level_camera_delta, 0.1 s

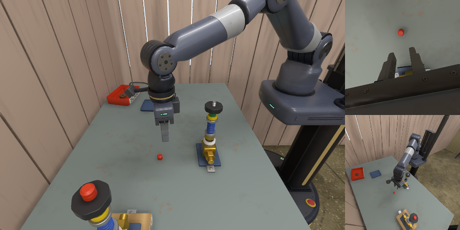R -32 336 396, 1 100 -1, -12 1 99, 30. Base. Camera 444, -1 56 83, 100 3 0

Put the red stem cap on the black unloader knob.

R484549499500470501500 B500500500
